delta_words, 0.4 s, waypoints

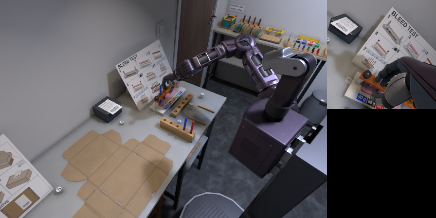R 42 653 841, -1 100 0, -73 -1 68, 19, tips 13 23 104, 20 55 105, 6 56 105, -8 34 55, -18 34 49. Base. Camera 843, 2 69 73, 100 -3 0

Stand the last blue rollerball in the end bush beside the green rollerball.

R right 78 down 14 near 140 cw 9 close 1t500500500i500501499m500500500r500500499l500500499 B500500500
